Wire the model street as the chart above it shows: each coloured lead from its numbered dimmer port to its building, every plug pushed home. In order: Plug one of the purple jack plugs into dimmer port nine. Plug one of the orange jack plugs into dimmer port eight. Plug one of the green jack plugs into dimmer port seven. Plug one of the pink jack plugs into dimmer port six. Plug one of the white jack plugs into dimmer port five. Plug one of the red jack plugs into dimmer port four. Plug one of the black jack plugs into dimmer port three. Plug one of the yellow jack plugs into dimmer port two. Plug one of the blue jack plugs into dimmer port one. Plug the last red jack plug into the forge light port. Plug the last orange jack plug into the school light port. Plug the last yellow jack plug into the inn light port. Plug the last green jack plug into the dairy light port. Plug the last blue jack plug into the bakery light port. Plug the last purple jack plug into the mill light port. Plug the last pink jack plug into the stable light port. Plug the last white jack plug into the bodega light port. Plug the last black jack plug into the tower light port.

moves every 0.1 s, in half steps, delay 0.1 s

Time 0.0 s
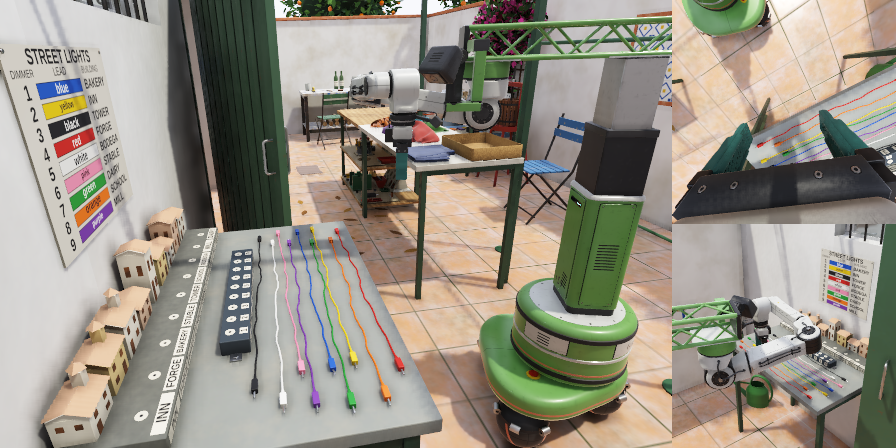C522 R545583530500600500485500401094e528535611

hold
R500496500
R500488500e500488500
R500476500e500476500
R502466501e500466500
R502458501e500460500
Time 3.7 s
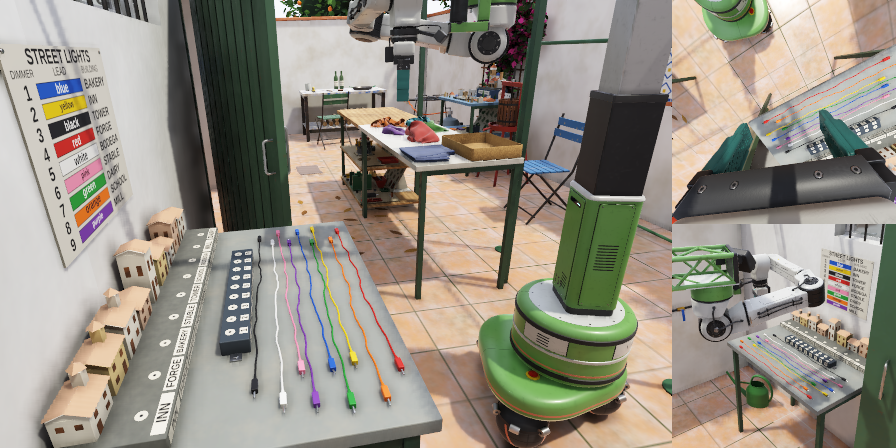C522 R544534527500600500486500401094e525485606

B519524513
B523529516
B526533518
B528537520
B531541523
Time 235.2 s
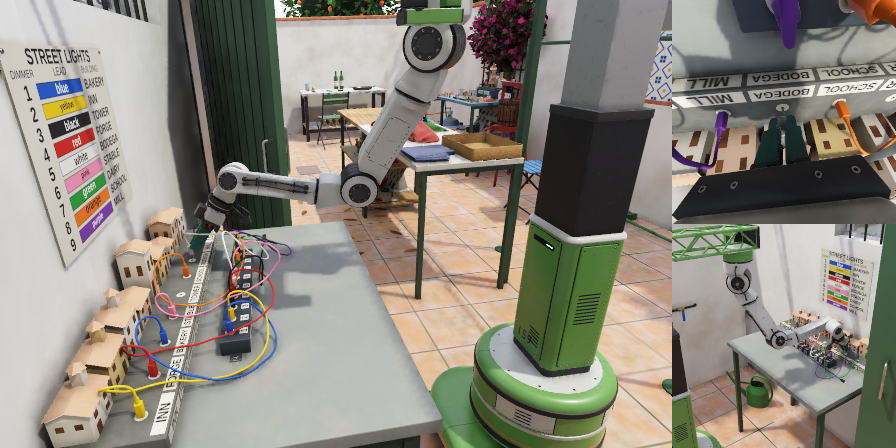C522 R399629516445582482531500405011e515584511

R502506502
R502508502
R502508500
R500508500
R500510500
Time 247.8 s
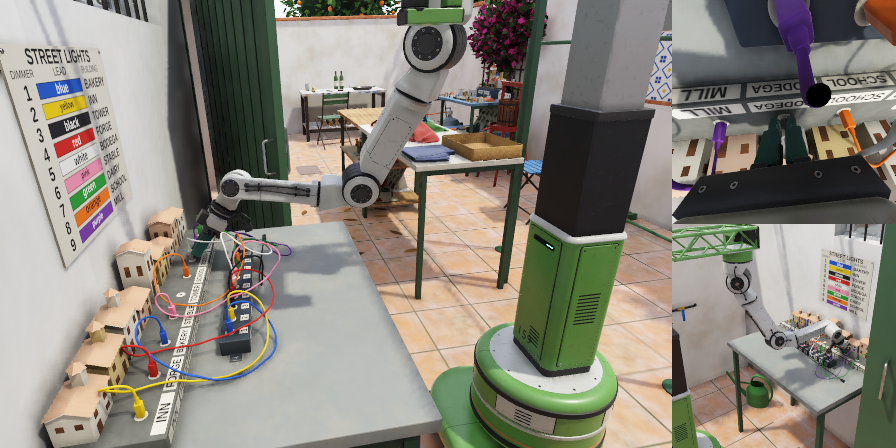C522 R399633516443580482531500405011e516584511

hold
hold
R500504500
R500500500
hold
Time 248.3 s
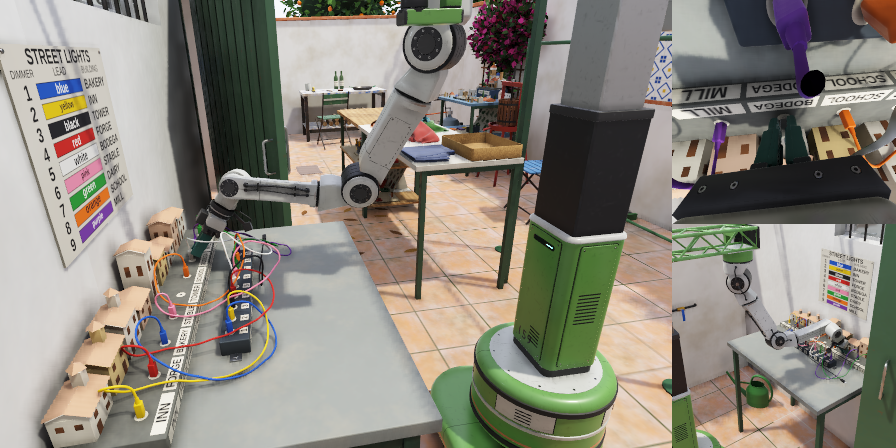C522 R399633516444581482531500405011e515584511

hold
R500500500500500498510
hold
hold
hold
hold
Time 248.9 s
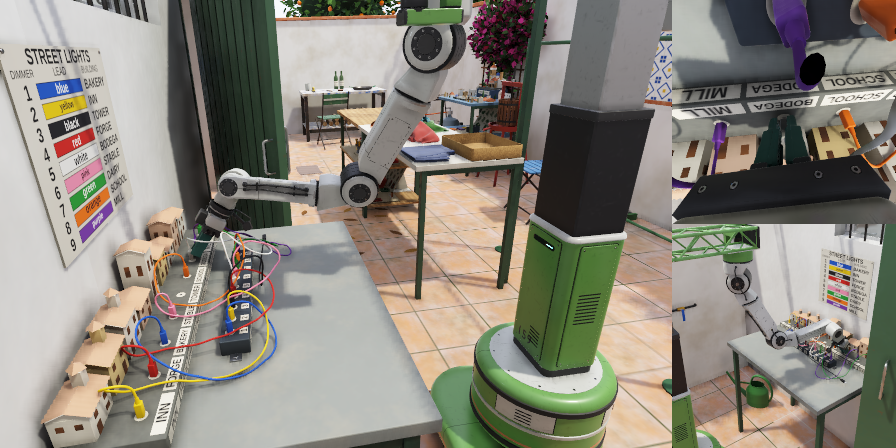C522 R399633516445582482531500405016e515584511

hold
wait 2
R498498500
R494496499
R496496499500498500500
hold
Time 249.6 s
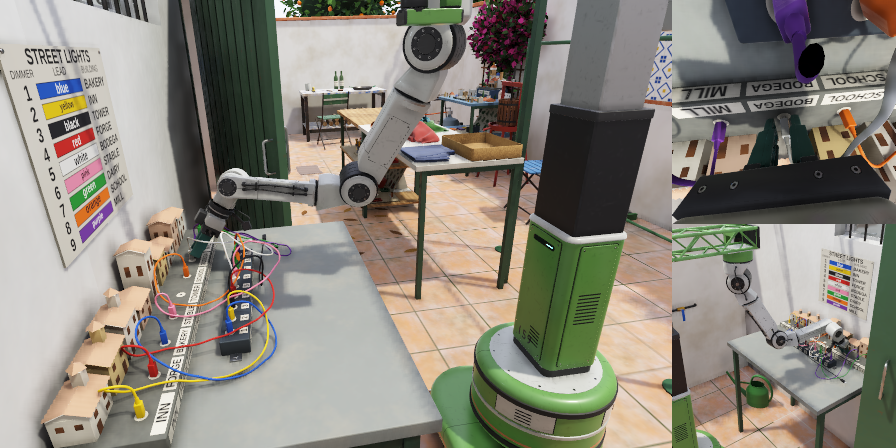C522 R398633516445582482531500405021e514584512

R500498500
hold
R500500500500500500479
hold
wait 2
R500498500
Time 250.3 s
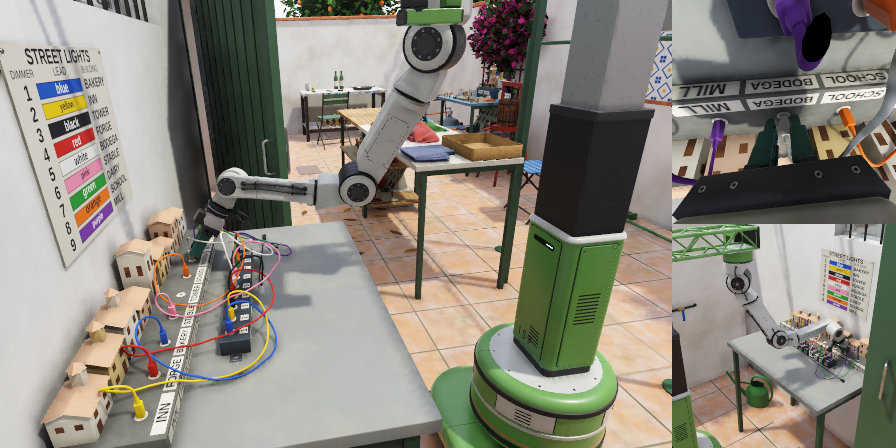C522 R398633515445582482531500405018e514583512

hold
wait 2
R500504500
R502510502
R502516502
R502522502
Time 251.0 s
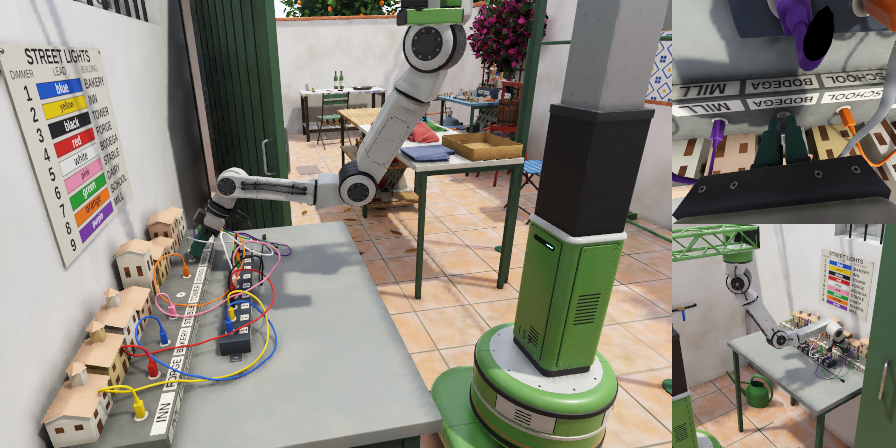C522 R398633515445582481532500405011e514583512

R502522500502502498500
hold
R502506500
R500500500
hold
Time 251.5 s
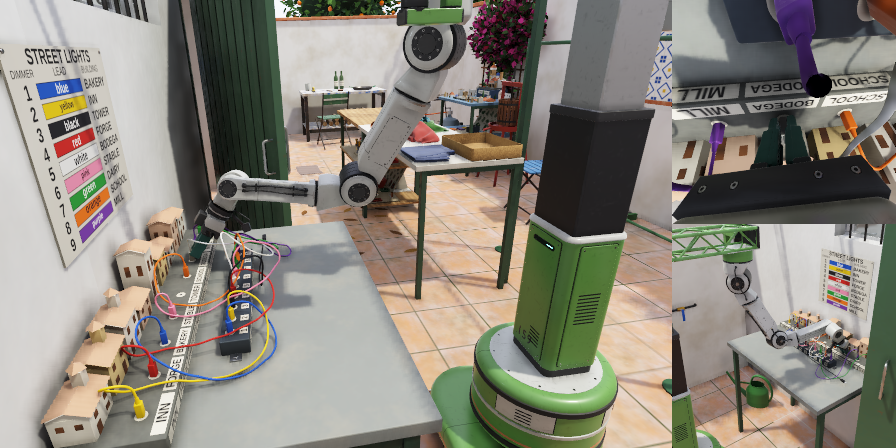C522 R398634515445581482531500405011e514584511

hold
R500498502500500500510
hold
hold
hold
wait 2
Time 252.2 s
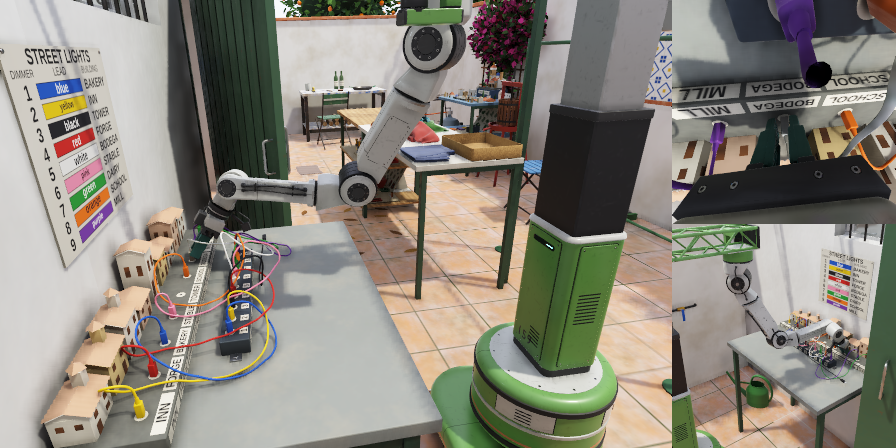C522 R398634516445582482531500405021e514583512

R502496500
R511470502
R519440505502498502500
R526424508506494511500
R530424509512490522500
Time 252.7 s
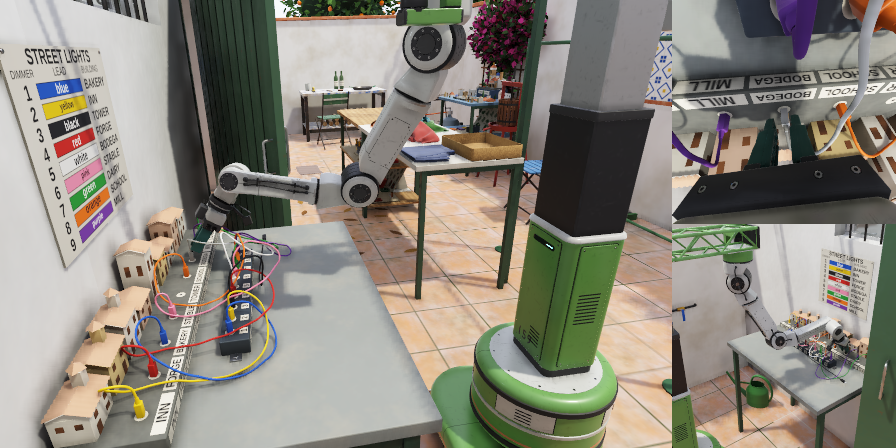C522 R401625517444581483532502405021e518585511

R528436512519486531500
R526448512526484536500
R529454516534484537500
R533454519542488534500
R543456526547492525500
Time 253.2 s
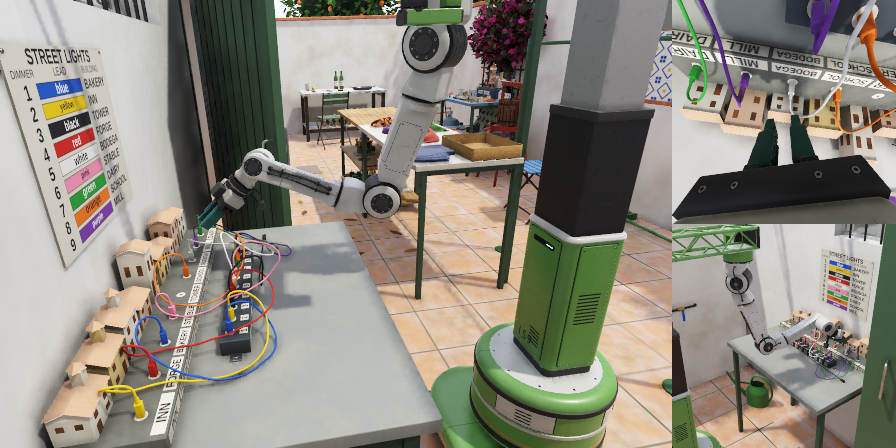C522 R409610520424565491539534414021e534592504

R550460533551496516500
R557466538553500504500
R559474539554502493500
R557482541550502484500
R555490542549502476500
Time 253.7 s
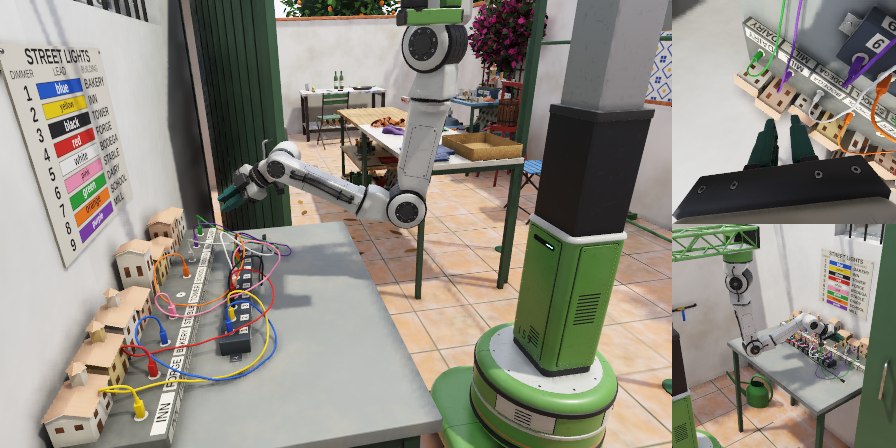C522 R423600530421558517539571441021e546595496

R553496540546502470500
R551502538543502467500
R547510539543502463500
R543516538540500461500
R538524536538498459500
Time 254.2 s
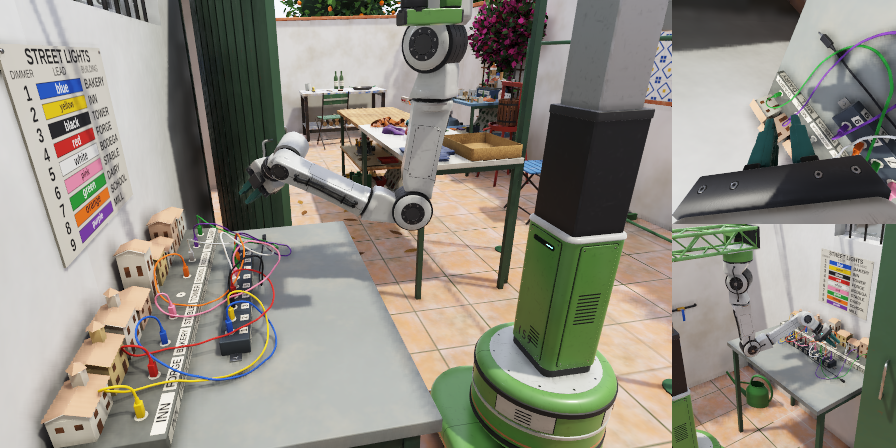C522 R436601541439566544560575471021e546595495

R536528533536498458500
R529536530534496458500
R523540529533494456500
R516548526532494456500
R509552521531494454500
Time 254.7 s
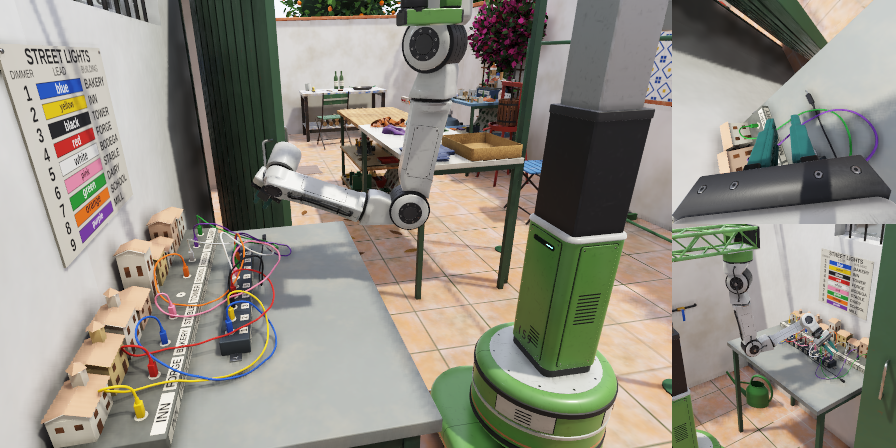C522 R444610549463568564586551495021e543594497

R502556514529492455500
R496558511527490455500
R491564508524490458500
R486566504520490460500e459490525
R484560501514492471500
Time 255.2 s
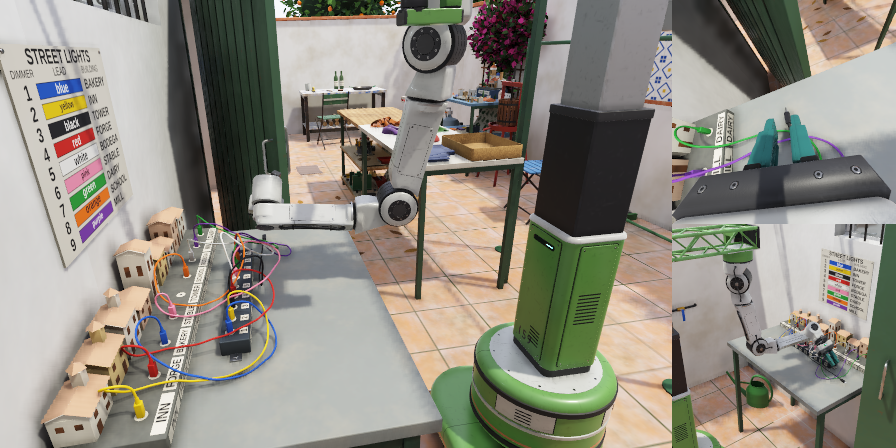C522 R443626552484560578599512511021e535592501

R484548503510496484500
R489528498503498493500
hold
hold
R500500500
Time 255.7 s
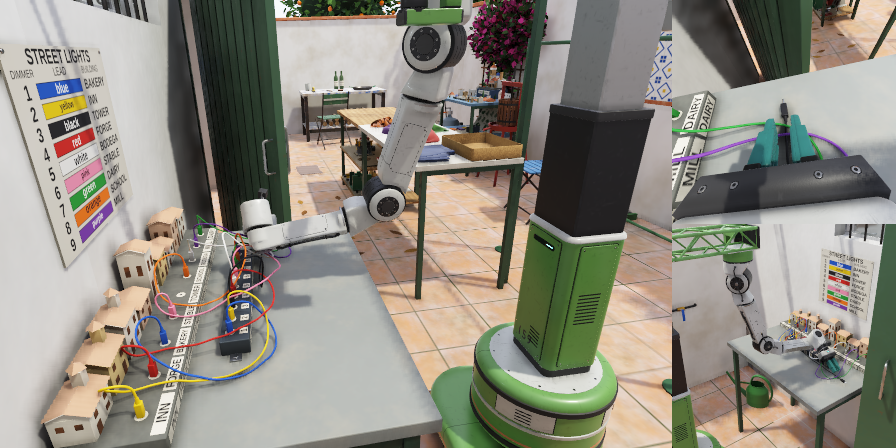C522 R441634552488557581599500515021e530591503

R499500504
R497504519
R497508533500498500500
R496514539
R496516537
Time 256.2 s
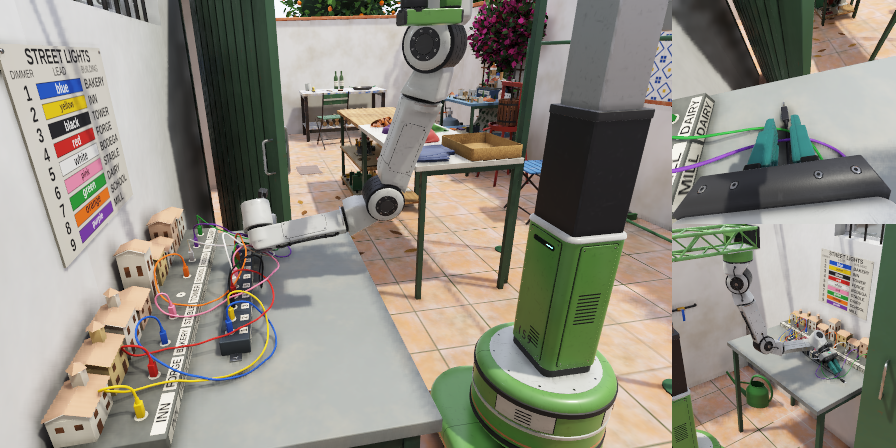C522 R440635556488558581599500515021e530591504

R497520529
R497520521
R498518514
R500516510
R501510506
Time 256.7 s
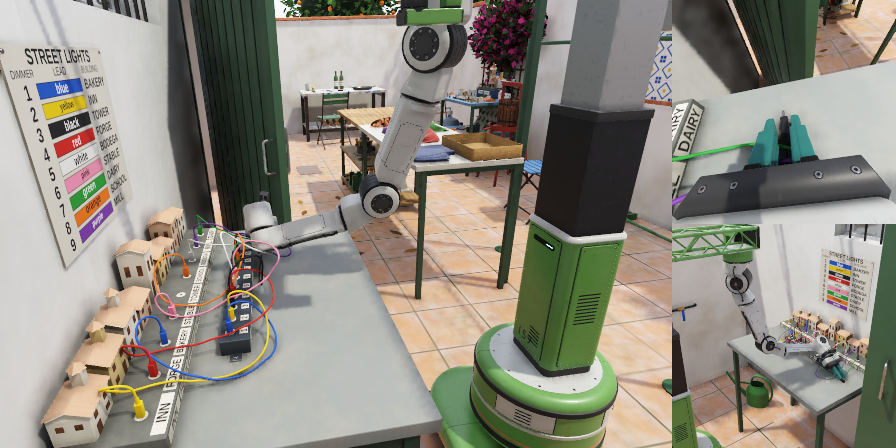C522 R439641563487558581599500515021e527590507

R500504502
hold
hold
R500500498500500500479
hold
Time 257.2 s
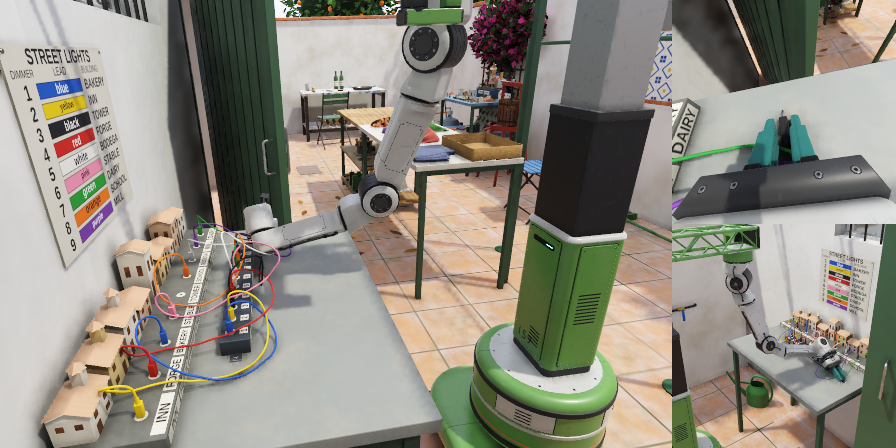C522 R439642564487558581599500515021e527590507

R500498500
hold
hold
hold
hold
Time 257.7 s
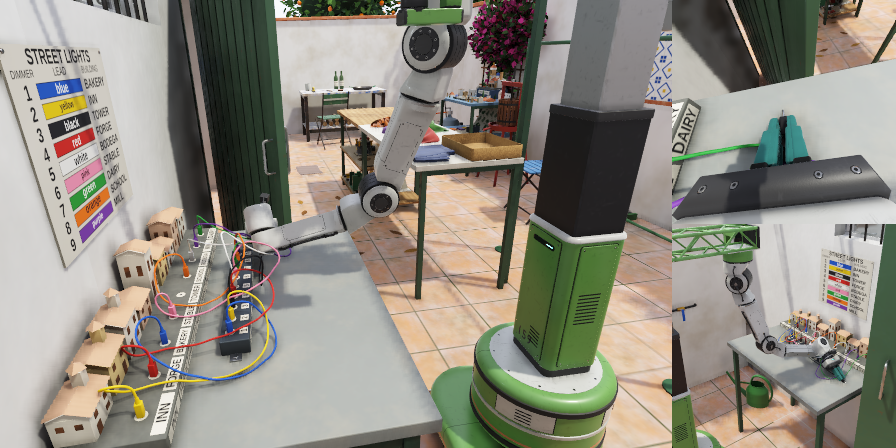C522 R439642564487558581599500515011e527590507

hold
R531492503498498502500
R564482508495498505500
R586472508491500509500
R596462507490502514500
R600458502488502516500
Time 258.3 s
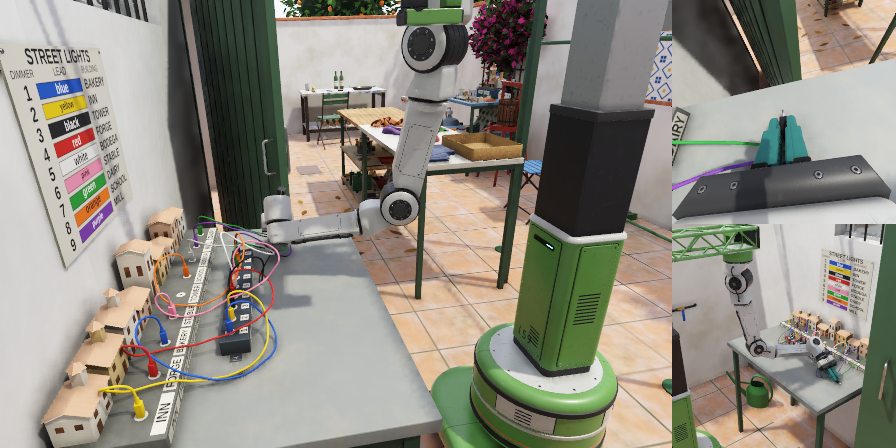C522 R453638565484561577599506516011e540594501

R599452498487500518500
R596450493485500519500
R595446487482502517500
R589442476480502515500e560484430
R579438465480500517500e552480433
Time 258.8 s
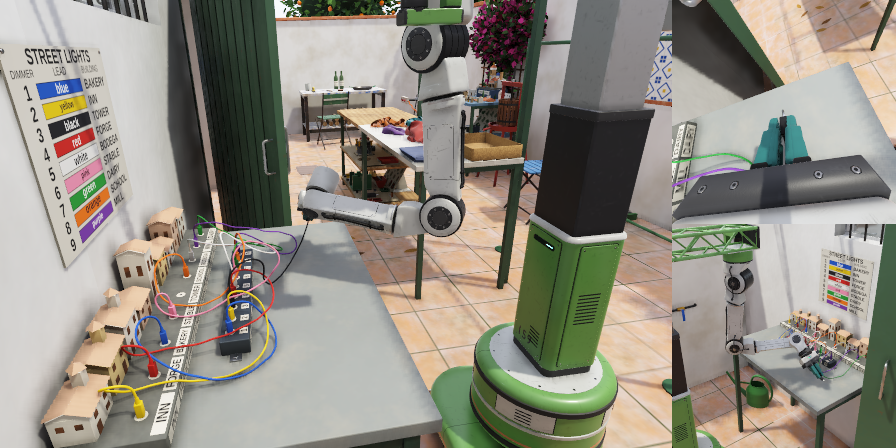C522 R479624563473568568596524513011e563594481

R556434444479500518500e546480444
R533434428477502518500e536484458
R502440413474502516500e520488473
R477448404472500517500
R460454401472500517500
